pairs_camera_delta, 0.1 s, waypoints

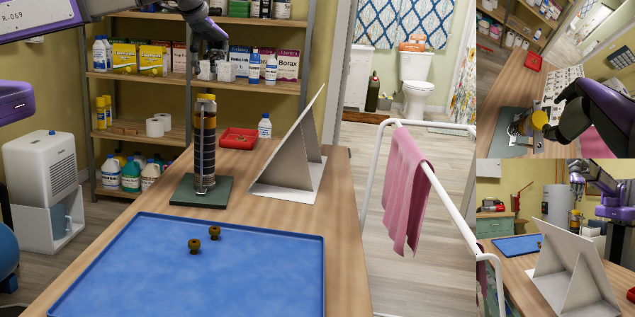R -84 -232 1082, -4 96 28, 57 -21 80, 26, tips 15 17 122, 15 79 123, 6 36 87, -8 32 78, -18 32 71. Base. Camera 503, 5 -94 -34

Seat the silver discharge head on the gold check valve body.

position x=-2 y=-3 z=+17 rotation rx=-7.6 ry=-4.4 rz=-4.4 grip=+1 thumb thumb_x=+0 thumb_y=+0 thumb_z=+0 index index_x=+0 index_y=+1 index_z=+0 middle middle_x=+0 middle_y=-1 middle_z=-2 ring ring_x=+0 ring_y=-1 ring_z=-1 little little_x=+1 little_y=+0 little_z=+0 | base forward=+0 left=-1 turn_left=+0.0
